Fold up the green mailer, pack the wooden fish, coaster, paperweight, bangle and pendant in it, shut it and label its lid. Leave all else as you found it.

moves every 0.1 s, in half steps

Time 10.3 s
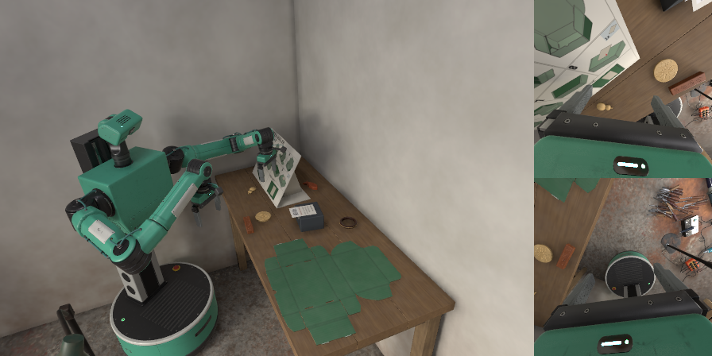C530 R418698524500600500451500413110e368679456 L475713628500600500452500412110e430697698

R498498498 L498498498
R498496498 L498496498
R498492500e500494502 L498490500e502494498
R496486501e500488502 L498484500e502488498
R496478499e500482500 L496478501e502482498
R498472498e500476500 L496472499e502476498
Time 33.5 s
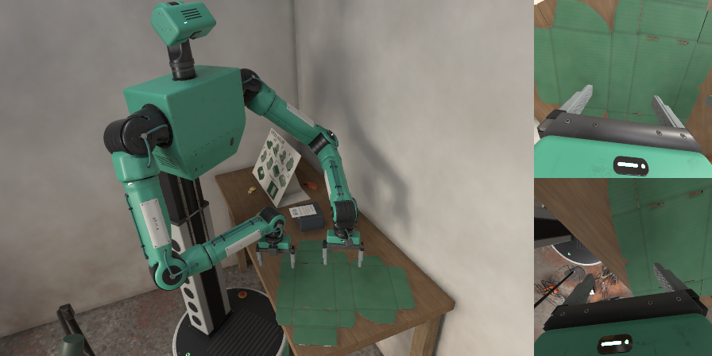C530 R480731489499600501599501483110e403679437 L543728480498599490401500517110e537650576

R469488550
R488496517
L497500499
hold
hold
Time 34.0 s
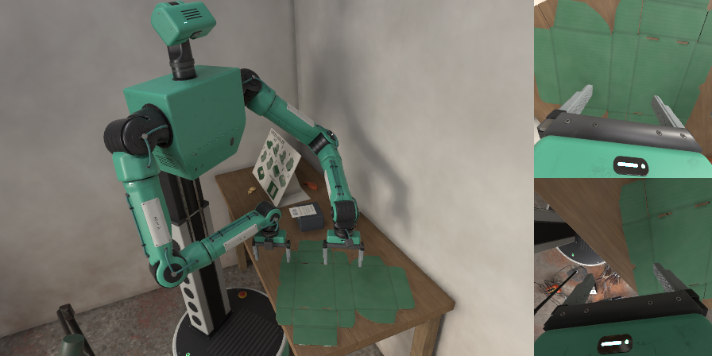C530 R477730493499600500599501483110e402680440 L543728481498599490401500517110e537650576

hold
R496532495500496500460 L492538506500496500500
R492568488500492500460 L486578509500492500500
R490580485500492500460 L485590510500492500500
R492572488500492500460 L486584509499492498500
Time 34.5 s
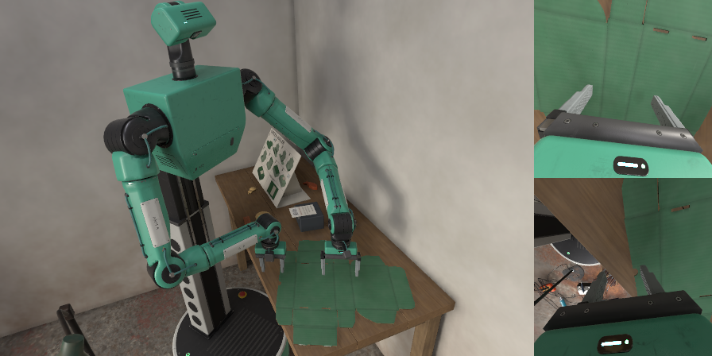C530 R476744490498600500599502488053e401680439 L541744482498599490401500511110e533655575

R493554495500496500460 L491562504
R497534499501498497460 L496538502
R498526501501500497477 L498530501
R497522499500500500500 L496528502
R498512501 L496524502
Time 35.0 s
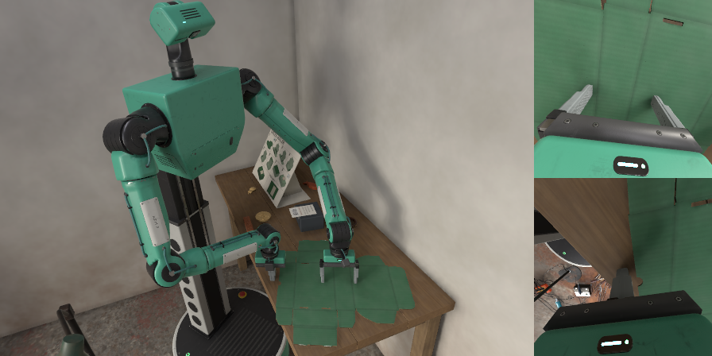C530 R475753490499600500599501490000e401680440 L540752483499599489401500510110e529659572

R501504497
L496524502
hold
R503502496
R513502494
R522500490
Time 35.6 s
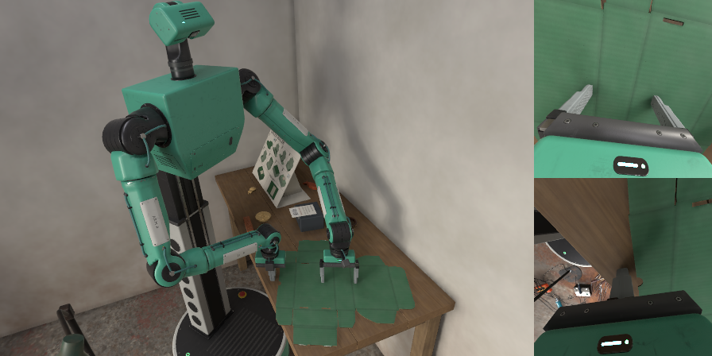C530 R476753490498600500599502490000e402680440 L540752483499599490401500510110e529659571

R524500491
R520500495
R512498497
R508494498
R508488498499500494500
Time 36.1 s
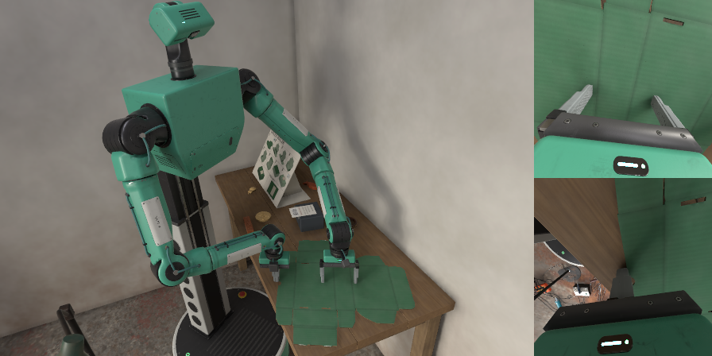C530 R479753489498600500599502490000e404680440 L540752483499600490401500510110e529659571

R508484498498500487500
R510484497498500481500
R510482497498500477500e467502491
R516476497498500472500
R521474497498500472500
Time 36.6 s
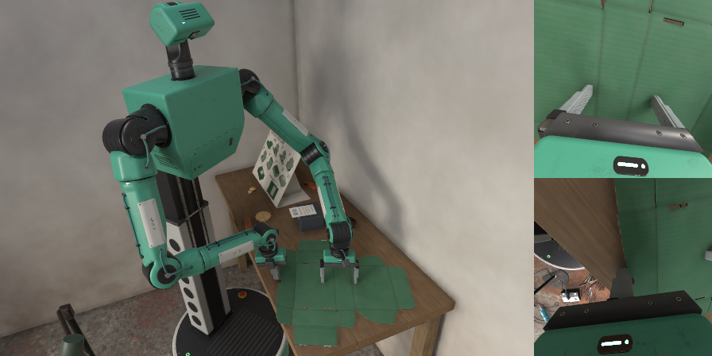C530 R480750489514599498598486490000e397680438 L540752483499600490400500510110e529659571

R529472495499500474500
R536470496498500477500 L495526503
R548470494498502483500
R557474495
R565482493501500497500
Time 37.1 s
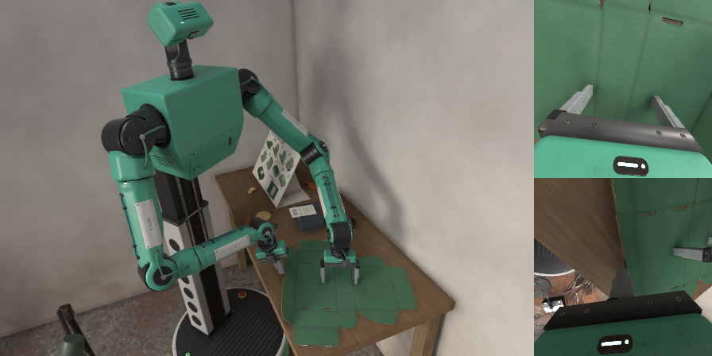C530 R487741488529596497595471490000e397679437 L541752482499599490400500510109e529659571

R565496493502500504500
R557502495501500506500
R553510495501500506500
R547522495502500508500
R538526495502500508500
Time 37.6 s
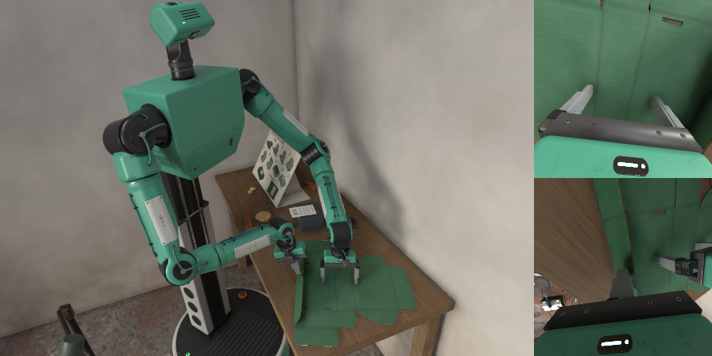C530 R502743486523597498597477490000e412678440 L541752482499599490400500510109e529659571

R521518497
R502504499
R483486502
R463472502
R451470504500500504500
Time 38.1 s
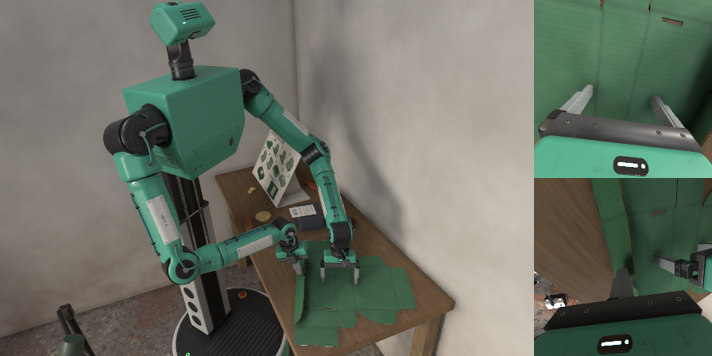C530 R501742486521598498597479490000e411678440 L541752482499599490400500510109e529659571

R451472504500500509500
R472466502502500513500
R492460502502500514500
R503470501501500511500
hold
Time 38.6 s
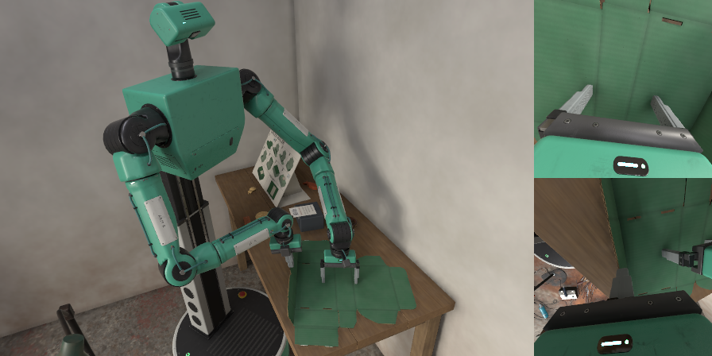C530 R495734487511599499599489490000e411678438 L541752482499599490400500510109e529659571

hold
R497500499
hold
hold
hold
R501502497
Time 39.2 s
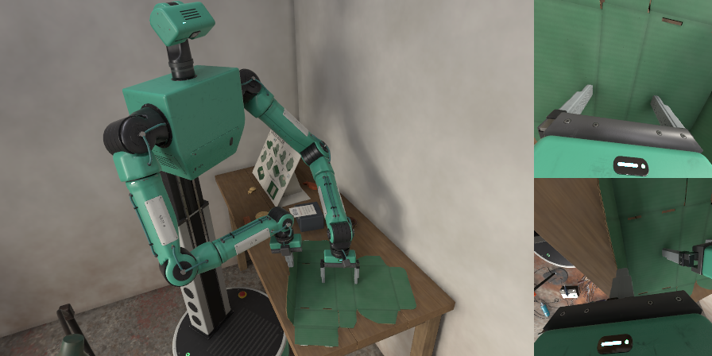C530 R494734487510599499599490490000e411678438 L541752482499599490400500510109e529659571

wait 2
R500500500
hold
R509500496507500501540 L495504504500500500500
R526500490520498504540 L502466508e517484516
R537498484529498506540 L527444516500494500500
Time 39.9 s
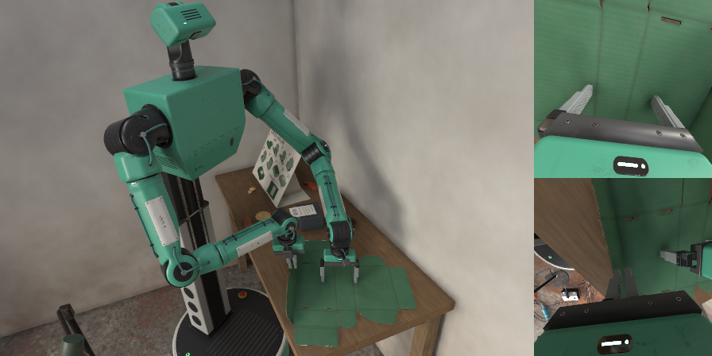C530 R498734485509599506599492490019e412678437 L541749483499600490400500510110e530658573

R535498485531498505525 L561456526502488499500
R535506485530498503500 L580480537504484500500
R535518485530498503500 L588492540506482499500
R528542489524500504500 L589496537506482499500
R515570495 L589496537504484500500
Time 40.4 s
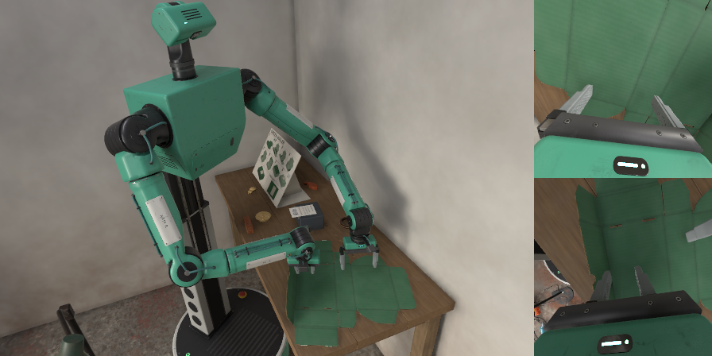C530 R508739482503594533599500490044e418675436 L563743492500600494400500495110e536652577

R502572499502500499500 L588496540504484500500
R496550502 L587494538506482499500
R496534500 L587494538506482499500
R496532497500500500500 L587496538506484499500
R497524499 L567496528504488498500
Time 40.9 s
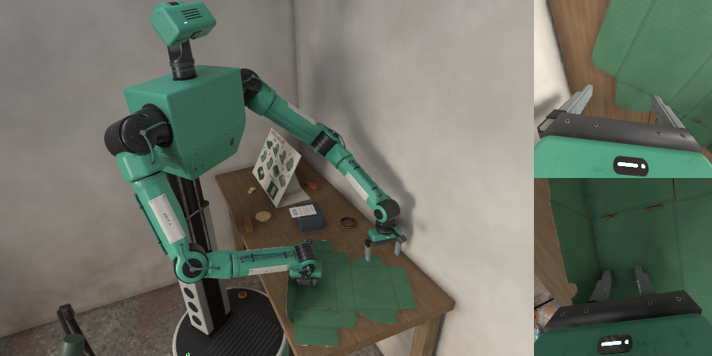C530 R508752482503594535599500490044e420676440 L588742504500600499402500479110e539648573

L529498510
hold
L500500500502500499500
hold
hold
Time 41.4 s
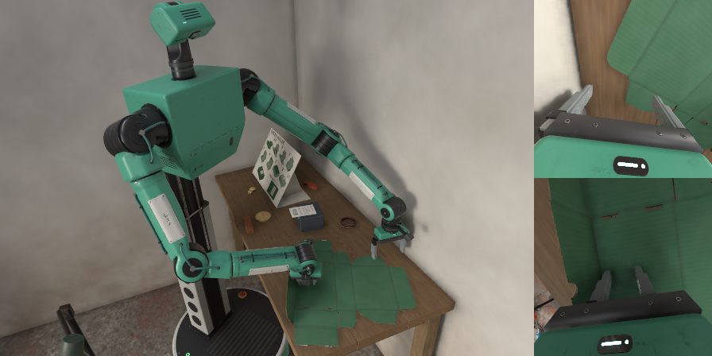C530 R508752482503594535599501490044e421676440 L592742505501600500403501476110e540647571

hold
hold
L500502500
L502502499
hold
L499498498
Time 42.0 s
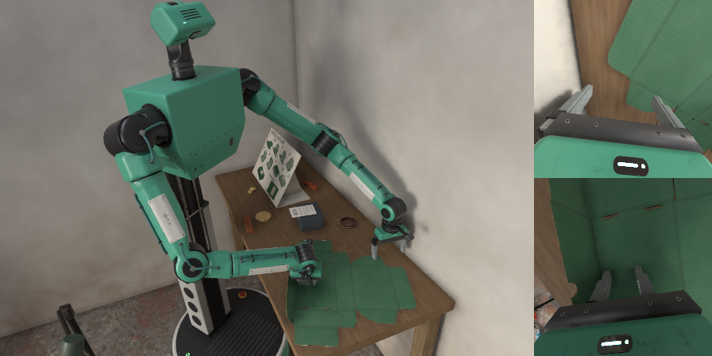C530 R508752482503594535599501490044e421676440 L592742505501600500403501476110e540647571

hold
R497524499 L500502500500500500460
L505518502500500500460
L510536502500500500460
L506538499500498500460
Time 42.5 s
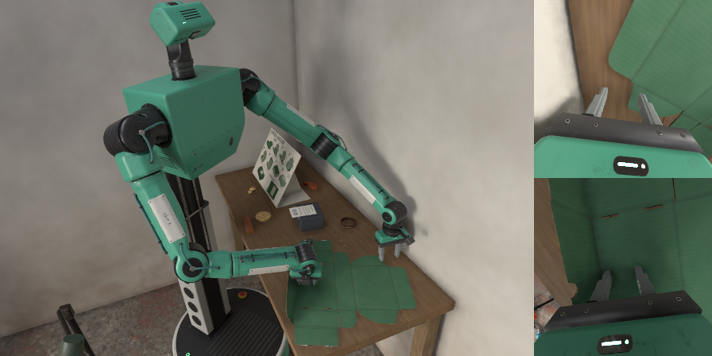C530 R508752482503594535599501490044e421676440 L593748505501600500403501476046e539648567

L504532498500498500460
R497526499 L502528499499500498465
L500524500
L500514500
hold
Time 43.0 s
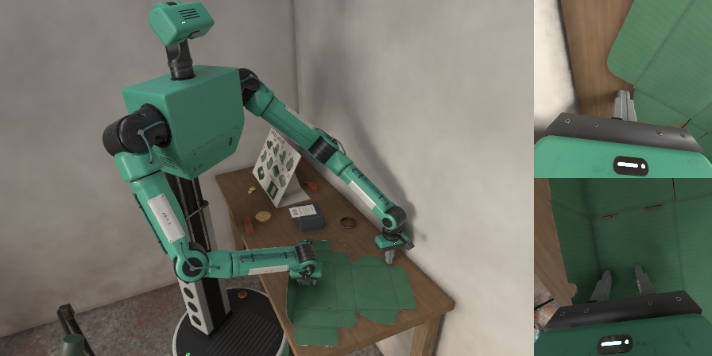C530 R508752482503594535599500490044e421676440 L593752505501600500403501476000e537650562

hold
L491506500e503500505
L484504499e502498514
L477504498
L477502498
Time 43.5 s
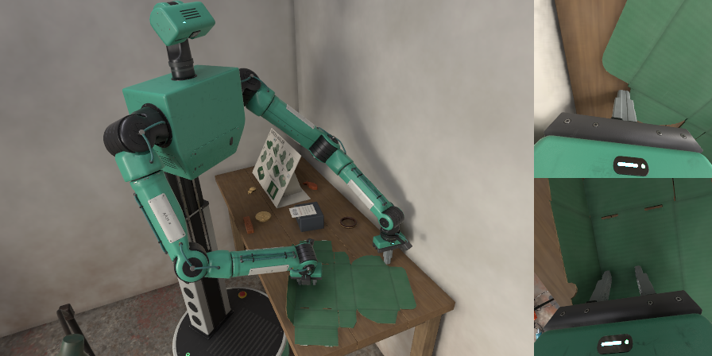C530 R508752482503594535599501490044e421676440 L591752505502600500403502476000e537650564

L484496499
L488488499
L488478499
L488470499
L484464499
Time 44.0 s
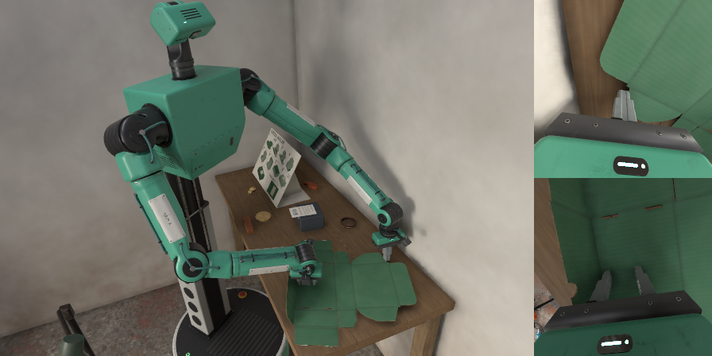C530 R508752482503594535599501490044e421676440 L591748505503600500403503476000e539649569

L479458499
L476456501502500504500
L468454502
L459454502
L459462502
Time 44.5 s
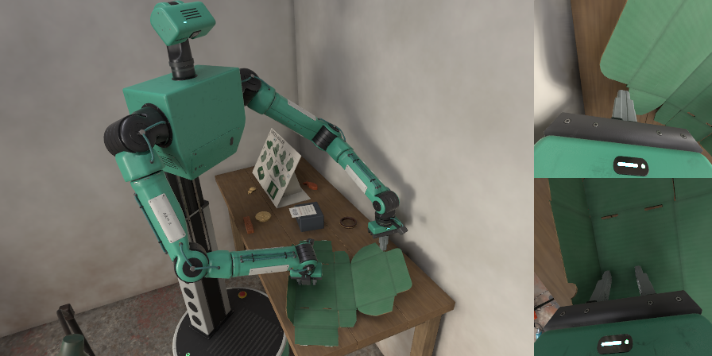C530 R508752482503594535600501490044e421676440 L585733505503600500403503475000e541645580

L488492503
L526524503
L540550501
L537564498
L525564497
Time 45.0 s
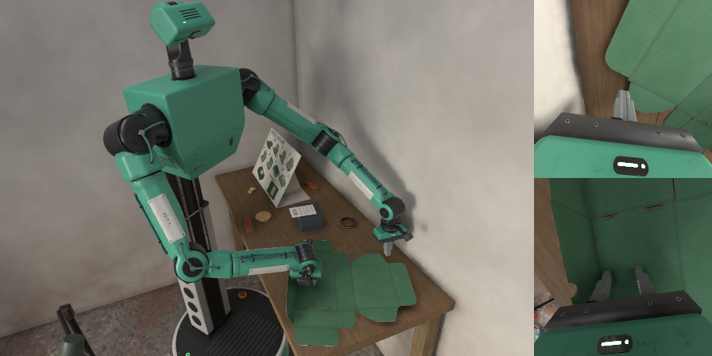C530 R508752482503594535600501490044e421676440 L592744506501600501403501475000e540647572

L510554497499500503500
L488528497496500515500
L471500499492500526500
L471472500489500519500
L468456502487504506500e510490571
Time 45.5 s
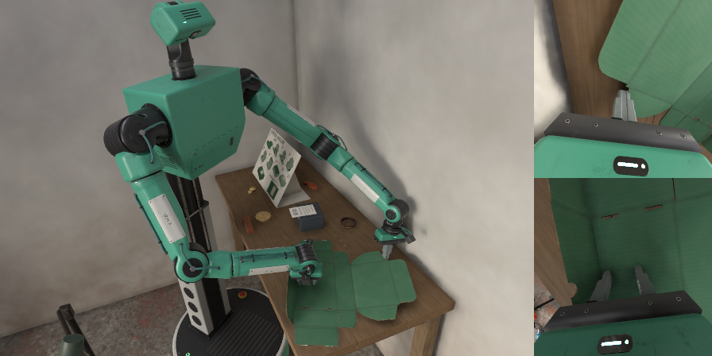C530 R508752482503594535600501490044e421676440 L589745505488599493404487476000e538649568

L457434503484512499500
L448420503480518501500
L440420504479522501500
L435424503476524501500
L427428504477524502500
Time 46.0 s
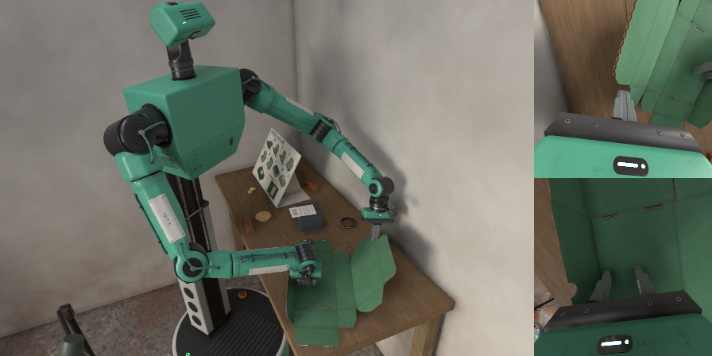C530 R508752482503594535600501490044e421676440 L576723506489596475401487496000e539643595

L419432503478522504500
L413440504481518502500
L408448507487512504500
L404462508494504510500
L406476508499502516500e492488528
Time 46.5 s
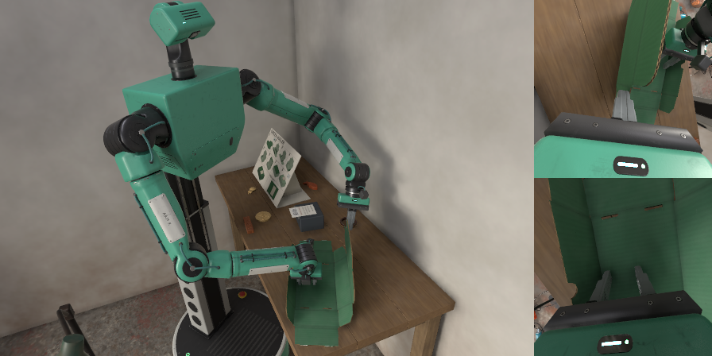C530 R508752482503594535600501490044e421676440 L551710508481592464402483509000e535638613

L412494507501502524500
L427506504501500526500
L455508504502500517500
hold
L497500499501500502500
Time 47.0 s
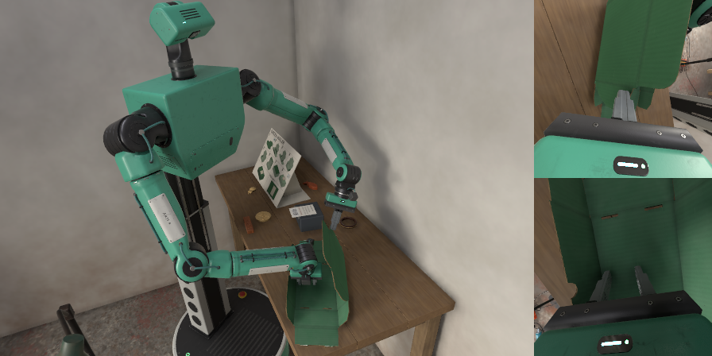C530 R508752482503594535600501490044e421676440 L538710509468588465405470509000e533638615

hold
L501502497502500504500
L501512488506502517500
L503522479511504532500
L506530471514506538500
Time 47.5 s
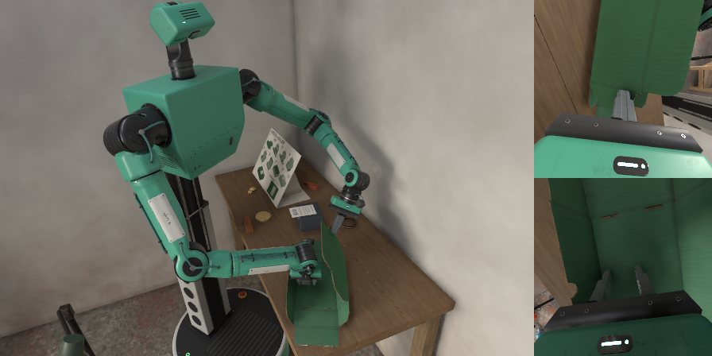C530 R508752482503594535600501490044e421676440 L539713507453583471412453509000e534641609

L508534465515506535500
L512538465513506523500
L518542469511506504500
L531536476508506474500
L545526483503504450500
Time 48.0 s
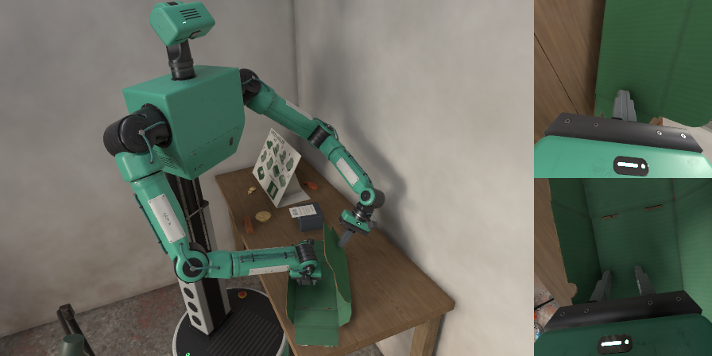C530 R508752482503594535600501490044e421676440 L544722499447583482415447508000e537647590

L558530488498502441500
L564546489497500444500
L557570490498500463500
L548588493
L534590497501500502500
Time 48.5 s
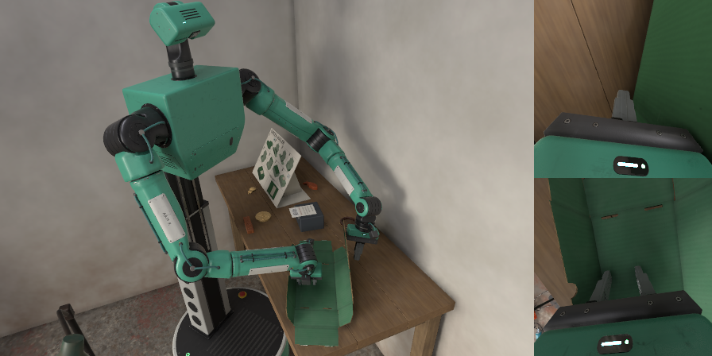C530 R508752482503594535600501490044e421676440 L560740497479596482402481510000e536649586

L519578498501498511500
L496554500501498520500
L475530503501500526500
L470512503502500519500
L477504502e499500503
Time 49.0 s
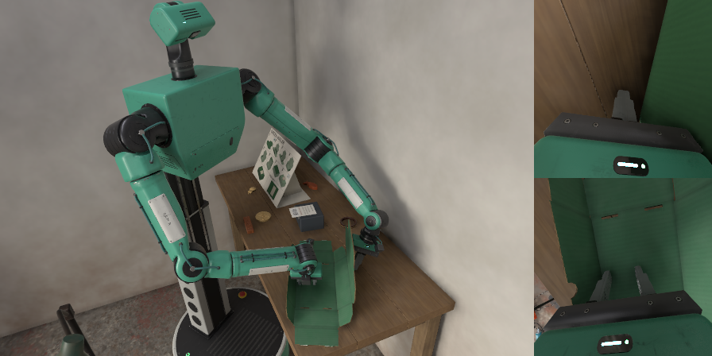C530 R508752482503594535600501490044e421676440 L556750497462591483407463509000e533655574

L485496501497498504500
L491492500493496508500
L490486503490494511500
L486482502490494511500
L479478503489494510500
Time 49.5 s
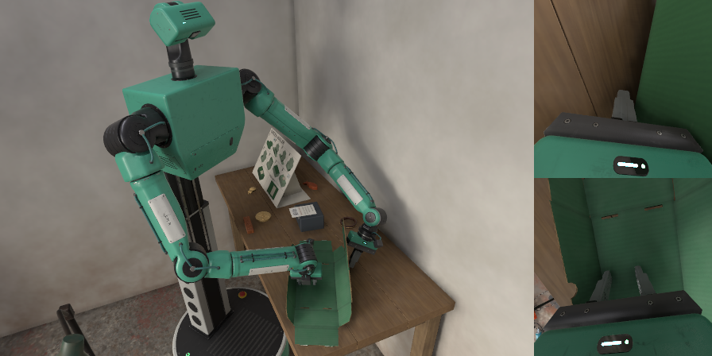C530 R508752482503594535600501490044e421676440 L553746497456586475410456508000e532655578

L472476502487494506500
L466478503490494503500
L460480504492496502500
L453486503
L446494504
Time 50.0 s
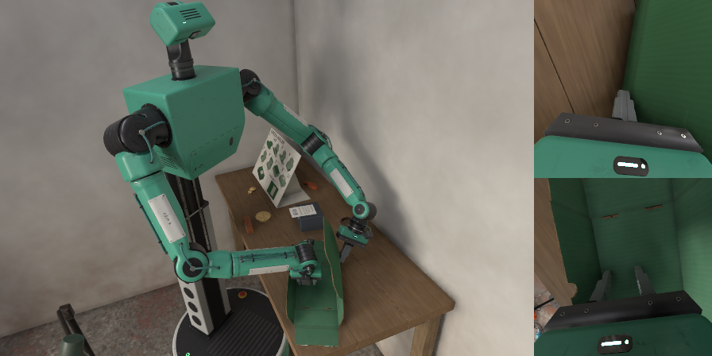C530 R508752482503594535600501490044e421676440 L543741498455583467411455508000e529655590

L446502504
L451512504
L457520503500500504500
L461524503
L470528501
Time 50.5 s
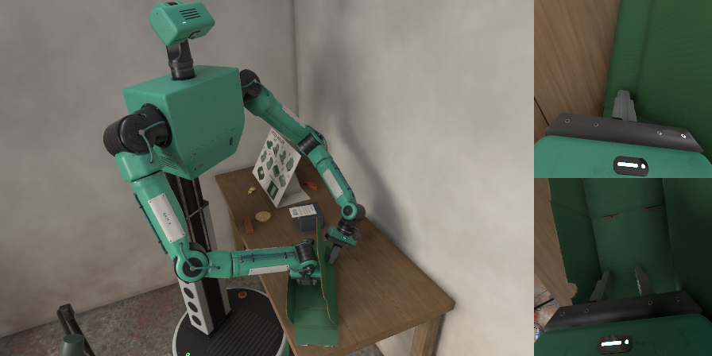C530 R508752482503594535600500490044e421676440 L533743499454582466412454508000e526657594

L476528501
L482522500501500502500
L491516500
L510500497502502499500
L533484495500502496500e519486493
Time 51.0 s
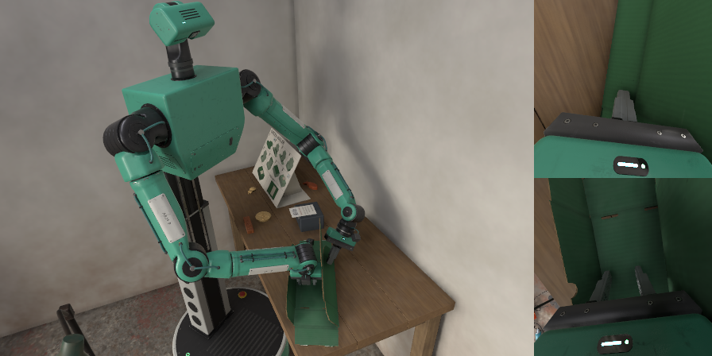C530 R508752482503594535600500490044e421676440 L534743499454582467412454509000e526657594

L561484493499500494500
L579494493500500491500
L588502504500500487500
L586508521497500484500
L558506541491504478500
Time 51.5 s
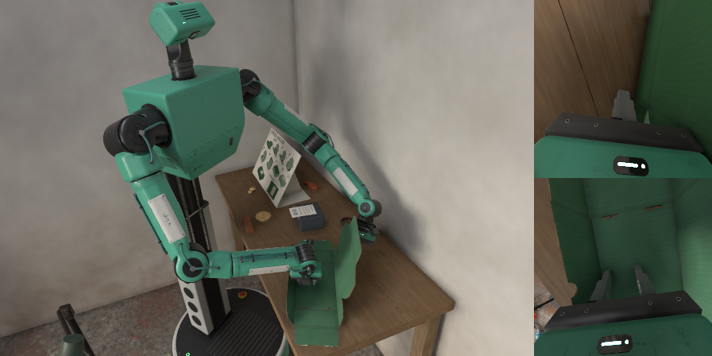C530 R508752482503594535600501490044e421676440 L555742502463586465407464510000e531654590

L526504559484510472500
L511502568481514469500
L507502565482512467500
L498504556481502469500
L487508546482492476500
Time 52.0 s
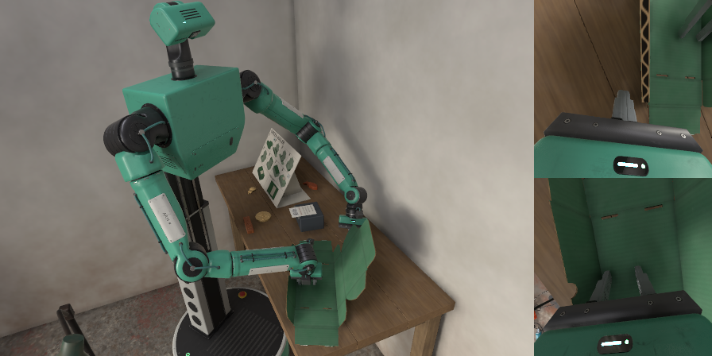C530 R508752482503594535600501490044e421676440 L557743519486587452402495520000e525649612

L475508521486478485500e470490552
L466510499491470495500e474500530
L476508492494478501500
hold
L499500498
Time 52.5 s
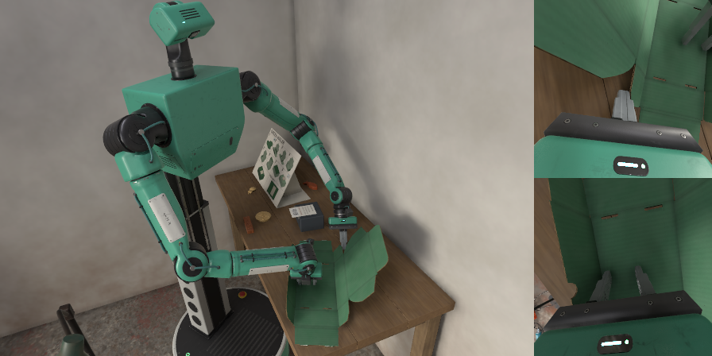C530 R508752482503594535600501490044e421675440 L552745520498584445400500504000e519649620

hold
R497524499 L496500500
R497520499 L478502491502492499500
R497514499 L459502484502480499500
L443492487500472500500
L436484491498466501500
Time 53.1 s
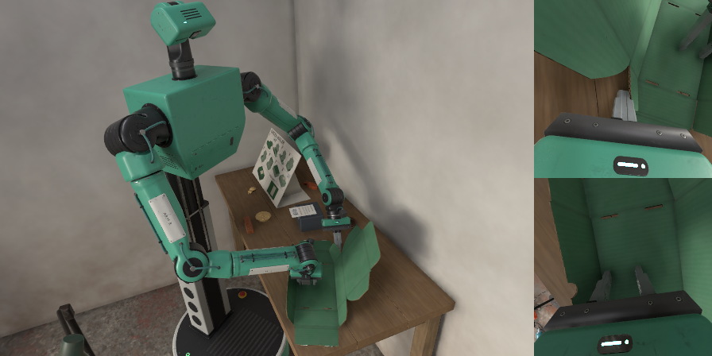C530 R508752482503594535600501490044e421676440 L544744518505584446400500491000e514651623

L435484480501464502500
L442486468503464501500
L460488453504464500500
L476490441504462500500
L497494435505464502500
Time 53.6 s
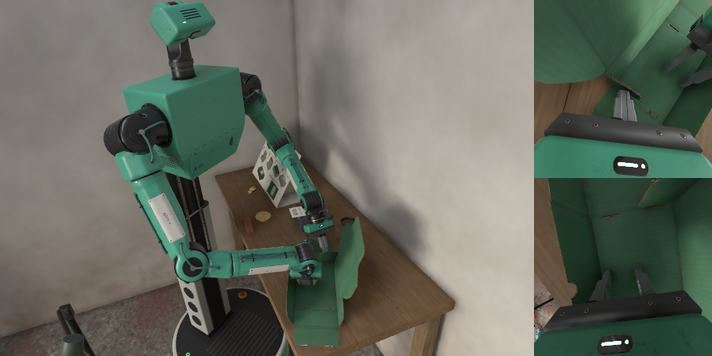C530 R508752482503594535600501490044e421676440 L532741508522585453409500458000e491667618

L514502438505468502500
L531508445503470501500
L536512459500474500500
L523508478500484500500
L502498499500494500500
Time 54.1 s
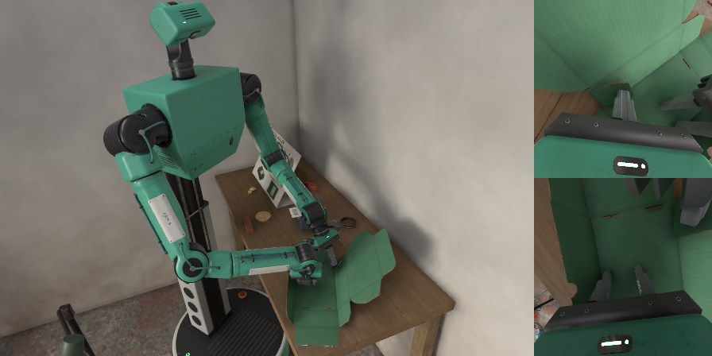C530 R508752482503594535600501490044e421676440 L538743496531587462423500436000e484677600

L474480528504494503500
L449462551510490506500
L436448551514494511500
L431446542516498515500
L422466540512502512500
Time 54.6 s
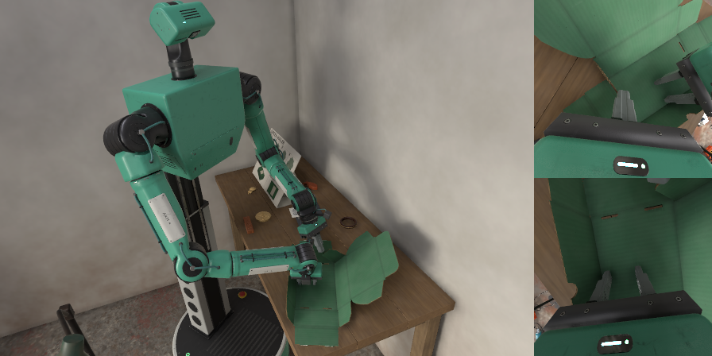C530 R508752482503594535600500490044e421676440 L525732507526592471426500433000e477674609

L413488544509504509500
L410498548508504507500
L412502547508504507500
L411506545508504507500
L415514541507504505500
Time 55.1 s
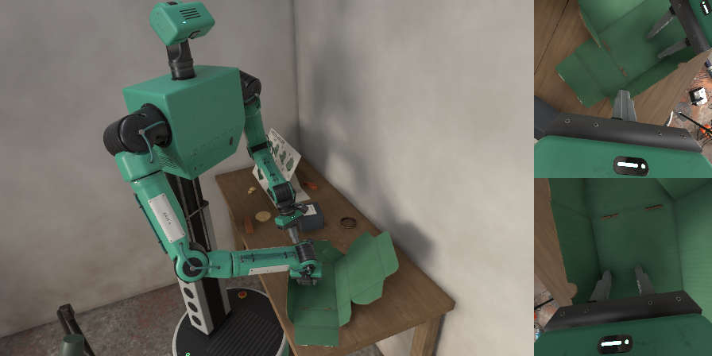C530 R508752482503594535600501490044e421676440 L501731520519596478424500435000e466670620

L446546526504502505500
L482572509
L515560495
L540530490e533512482
L555506489e544508485
